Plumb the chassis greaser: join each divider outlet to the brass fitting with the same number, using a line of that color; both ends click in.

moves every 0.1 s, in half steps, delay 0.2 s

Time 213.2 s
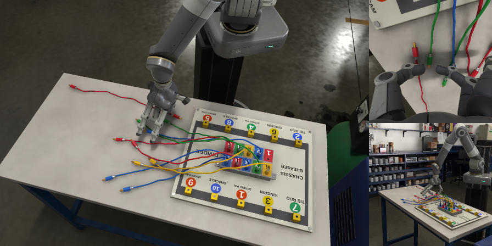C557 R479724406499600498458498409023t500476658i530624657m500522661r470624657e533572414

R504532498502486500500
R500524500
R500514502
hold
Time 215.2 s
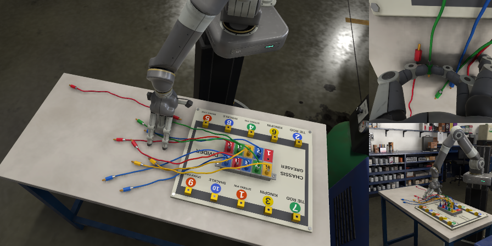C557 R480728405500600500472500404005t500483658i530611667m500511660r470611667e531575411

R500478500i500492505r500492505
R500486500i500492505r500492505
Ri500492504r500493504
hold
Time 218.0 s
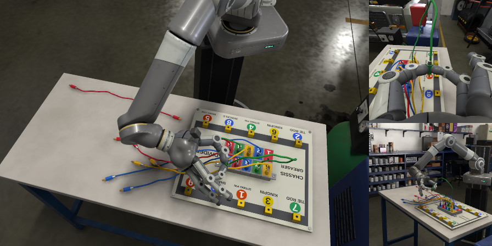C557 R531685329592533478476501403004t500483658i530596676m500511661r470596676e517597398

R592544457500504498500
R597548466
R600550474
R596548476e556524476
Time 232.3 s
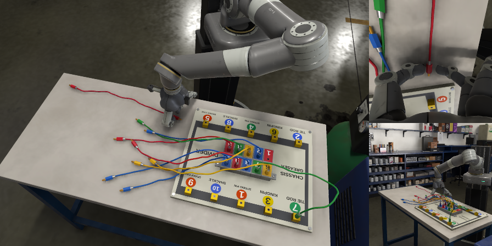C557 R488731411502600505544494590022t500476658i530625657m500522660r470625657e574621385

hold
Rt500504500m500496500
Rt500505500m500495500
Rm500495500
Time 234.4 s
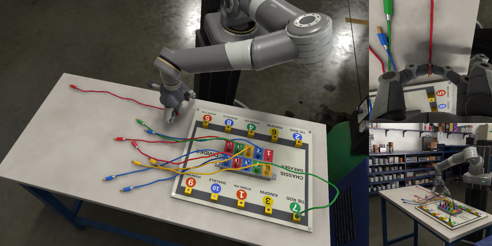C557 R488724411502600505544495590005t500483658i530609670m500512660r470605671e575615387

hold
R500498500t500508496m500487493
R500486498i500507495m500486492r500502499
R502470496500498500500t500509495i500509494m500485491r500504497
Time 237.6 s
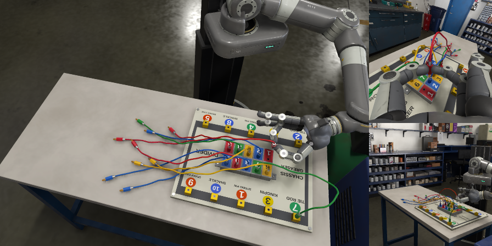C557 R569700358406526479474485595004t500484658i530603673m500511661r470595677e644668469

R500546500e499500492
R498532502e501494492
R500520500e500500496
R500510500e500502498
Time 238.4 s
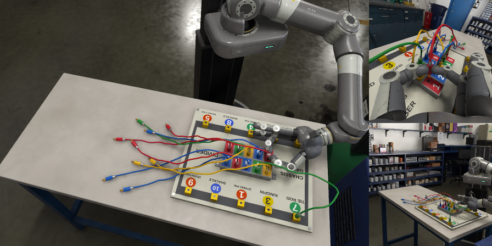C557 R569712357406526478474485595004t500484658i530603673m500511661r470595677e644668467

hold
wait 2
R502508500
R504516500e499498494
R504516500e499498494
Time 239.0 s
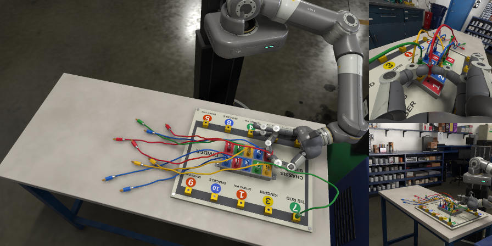C557 R569712357406527478474485595004t500484658i530603673m500511661r470595677e644668467

R502514502e500500496
R500512502e502494496
R502510502e502492496
R504506504e500498500
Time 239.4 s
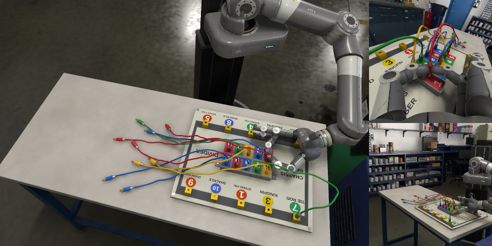C557 R570716358406526479474485595004t500484658i530603673m500511661r470595677e644668466

R505504506e500500504
R507504507e501500506
R509506509e501500508
R509508509e501500506
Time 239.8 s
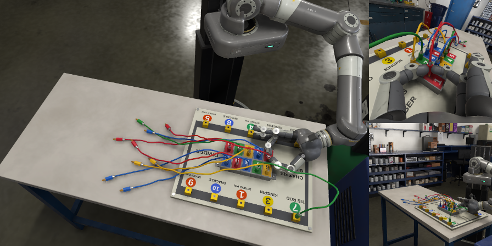C557 R570717358406526478474485595004t500484659i530603673m500511661r470595677e644667466

R509508507
hold
R507504505
hold
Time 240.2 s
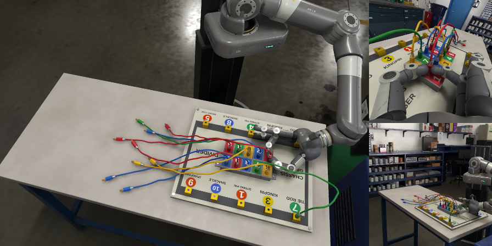C557 R571718359406526478474485595004t500483660i530603673m500511661r470595677e644668467

hold
hold
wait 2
R504504504t500509494i500503498m500486492
R502502502t500500499i500501500m500499500
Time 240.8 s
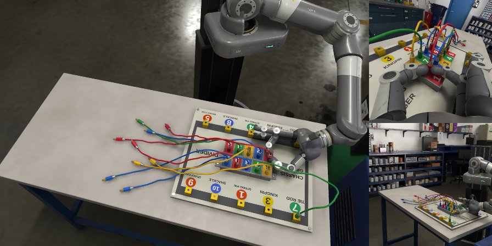C557 R571718359406526478474485595004t500483660i530603673m500511661r470595677e644668467

Rt500498500m500501500
R502500502t500497500m500503500
Rt500496500m500504500
R498496500t500496499i500506496m500506499r500508496
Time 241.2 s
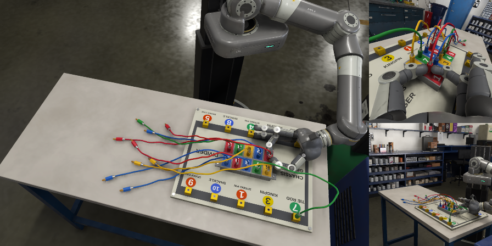C557 R571718359406526478474485595008t500481660i530603673m500512661r470595677e644667467

R498494500t500499499i500513491r500517491
R498488500i500513491r500517490e499508508
R496482500t500502499i500512491m500501500r500514491e499508508
R496482502t500507499i500511490m500496500r500514488e502494502
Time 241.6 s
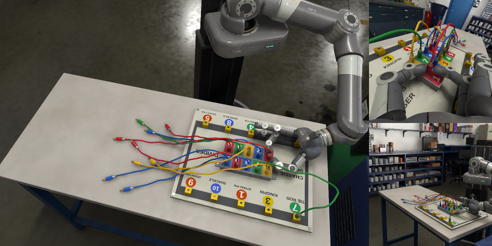C557 R571716359406527478474485595015t500479659i530615665m500517660r470611668e644668468

R496484500i500508493m500495500e502494500
R496488500t500500499m500495500e498508504
R498494500m500495500
R500498500m500495500
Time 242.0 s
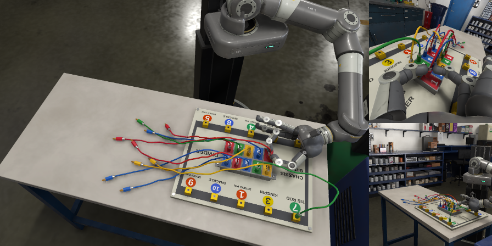C557 R570713359406527479474485595006t500483658i530624657m500513660r470618662e644668469

Rt500499500m500495500
R500502500t500503499m500496498r500506495
R500508500t500510496i500494505m500487492r500503498
R502514500t500516492i500493506m500480486r500498501e501494492
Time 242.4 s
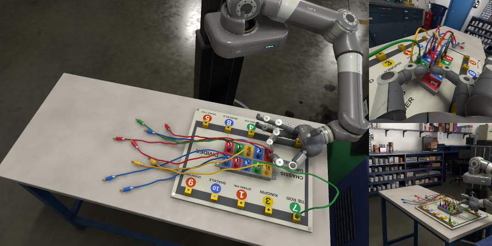C557 R570713359406527478474485595003t500482657i530624657m500508659r470621661e644668469

R502518502i500493506m500480486r500492506
R502520504t500517490i500492506m500478485r500492506
R502526504i500492506m500478484r500492506e499502494
R500526502t500518489i500492506m500476484r500492505e501494490
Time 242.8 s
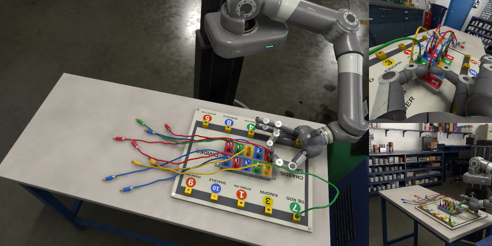C557 R571714359406526478474485595001t500483658i530617664m500507659r470615665e644668468

Ri500492505r500492505
R498526504i500492505r500492505
R498526500i500493504r500492505
R498526498i500493504r500492504
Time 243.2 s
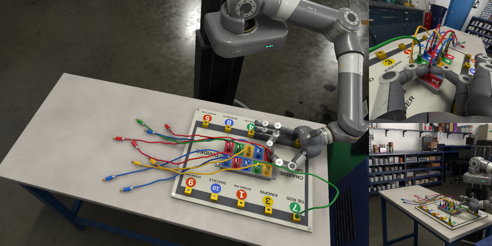C557 R571714359406526478474486595001t500484659i530607671m500508659r470606671e644666468

hold
R498526498i500495502
Rr500496501
Ri500497501
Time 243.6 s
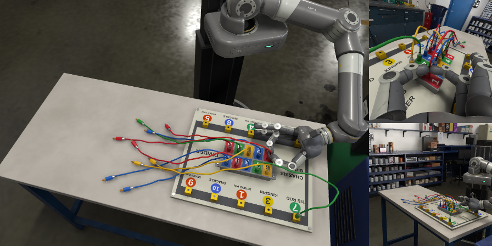C557 R571714359406526478474486595001t500484658i530599675m500508659r470598675e644666467

Ri500496502
R498522500e496514500
R498518502e496516502
R498522504e498510500
R496524504e500502496
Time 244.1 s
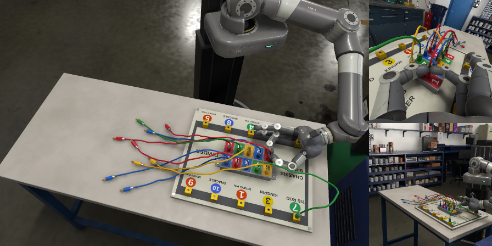C557 R571714359406526478474486595001t500484659i530595677m500508659r470594676e644667468

R496526502e499500494
hold
hold
R498524500t500515490i500503498m500478486r500503499
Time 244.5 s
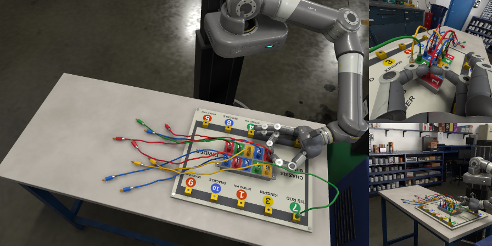C557 R571714359406526478473486595001t500484659i530594677m500508659r470594676e644666468

R498522502t500506495i500515492m500492493r500512494
R500518502t500496500i500521488m500507500r500522488
R504510504t500492501i500522487m500513501r500521487e497514506
R515500507t500491501i500516489m500515502r500516489e499508508
R525484508t500490501i500511491m500510502r500511491e500506516
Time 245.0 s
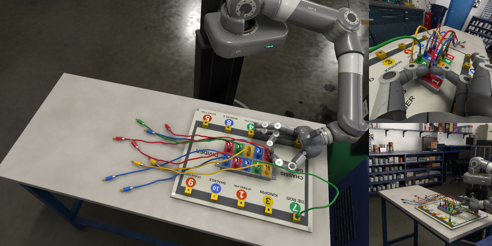C557 R570714359406526478474486595007t500483657i530613666m500513658r470613666e644667468

R525460508503500494500t500493500m500504501e504490518
R515440507503502488500t500499499e511452509
R492426503505504473500m500499500r500502498e517400492
R470422497508506461500t500502500i500501499e512368475
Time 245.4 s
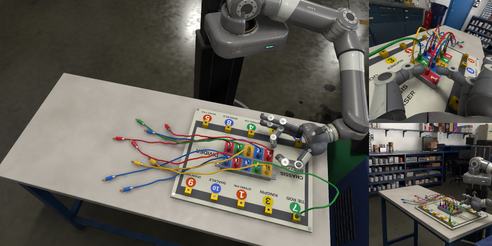C557 R575708361407530479473485595025t500474658i530623658m500522660r470623658e646663471

R441426494511508449500e499360452
R419436490512510437500e484362425
R400454488513510434500e468378403
R394466485512506437500e450390382
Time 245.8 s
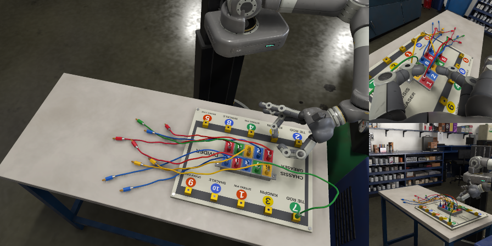C557 R564692360425566488474488596022t500476658i530625657m500521660r470624657e646633461

R398478486512502440500e435406378
R408484487511496447500e422414381
R414488489511488451500e403404393
R423492492512476457500
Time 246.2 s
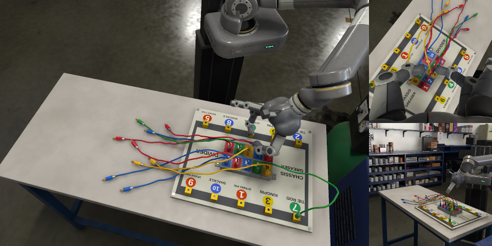C557 R545687357458590497472491596022t500476658i530625657m500521660r470625657e632611435

R429494491512464463500
R439496492513450471500
R445500493510440481500
R447502493507434489500
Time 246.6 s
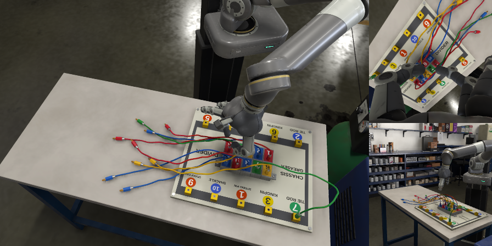C557 R529685355488599501450493586022t500476658i530625657m500521660r470625657e605589418

R449502495505430493500
R449502493502428498500
R447502493500428500500
R447502495500430502500
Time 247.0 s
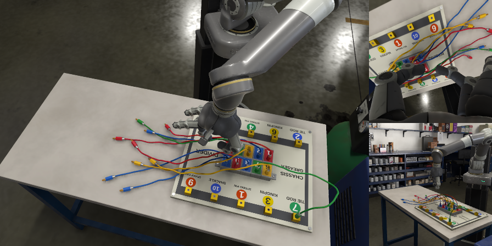C557 R517686354496600503413495549022t500476658i530625657m500521660r470625657e586579414

R447502495498430500500
R447502495498428500500
R445502495500428500500e443486496
R447504493500430500500
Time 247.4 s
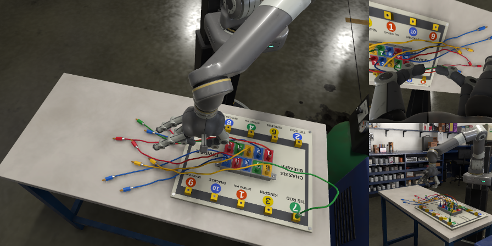C557 R504686353495600500401495488022t500476658i530625657m500521660r470625657e572573413

R449508493500430500500
R449508495498430500500
R449512497498430500500
R447518493498434502500
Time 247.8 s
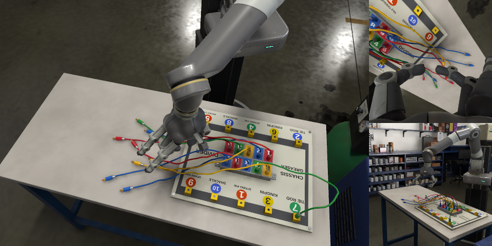C557 R492688351496600497421496438022t500476658i530625657m500521660r470625657e558572412

R445524493500440500500
R445526493500452500500
R449524495498468500500
R464518498498484500500
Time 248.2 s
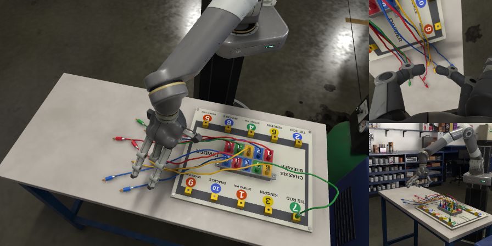C557 R480693350498600496457496410022t500476658i530625657m500521660r470625657e545574410

R476512498500494500500
R488508499
hold
hold
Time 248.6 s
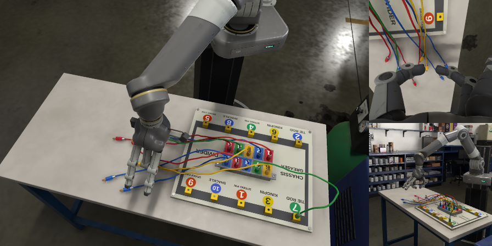C557 R474696349499600496465496407022t500476658i530625657m500521660r470625657e539576408

hold
B499500500
B492500500
B479500500
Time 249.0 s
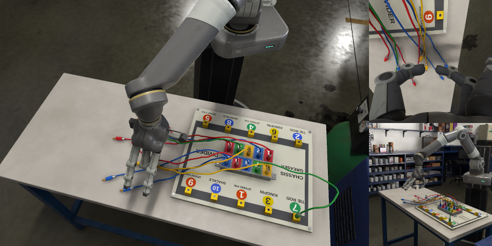C557 R474696349498600496464495407022t500476658i530625657m500521660r470625657e540576408

B464500500
R499496506498500500500 B453500500
B446500500
B444500500
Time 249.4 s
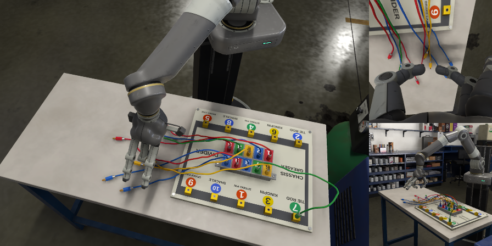C557 R472696360498600496464496407022t500476658i530625657m500521660r470625657e536576422

B446500500
B453500500
B464500500
B479500500
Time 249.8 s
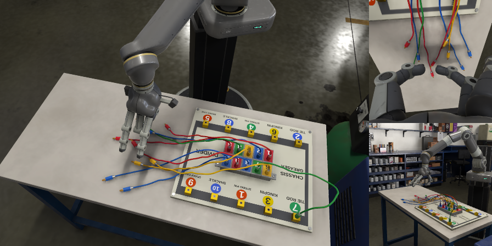C557 R466696384498600495464495407022t500476658i530625657m500521660r470625657e531576445

hold
hold
hold
hold
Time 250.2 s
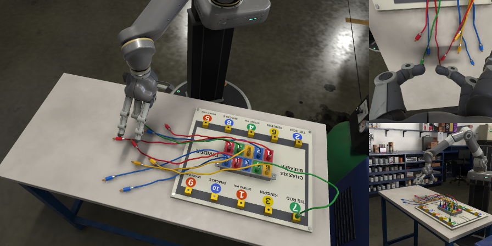C557 R465696391498600495464495407022t500476658i530625657m500521660r470625657e530576450

R500514504
R500534502
R500554502
R499570506
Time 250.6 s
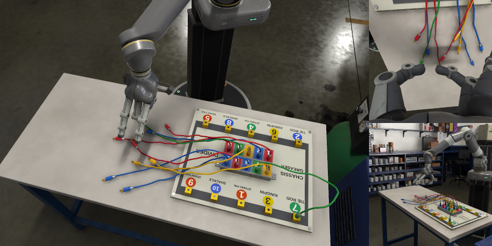C557 R465700392498600495464495407022t500476658i530625657m500521660r470625657e530577449

R497576506
R499574506498498500500
R498556504
R502534502
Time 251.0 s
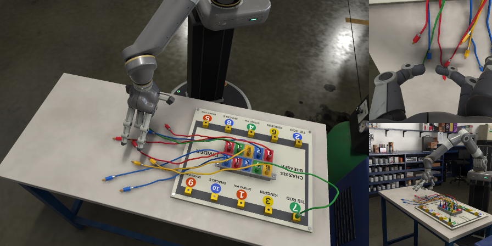C557 R464716393498600495464495407022t500476658i530625657m500521660r470625657e526584444

R502518502
R500508502
hold
R500500500
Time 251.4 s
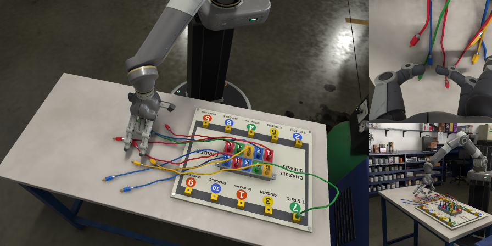C557 R464721393498600495465495407022t500476658i530625657m500521660r470625657e524587442

hold
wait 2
R500512496500498500500
R499526494502494500500
R499538494
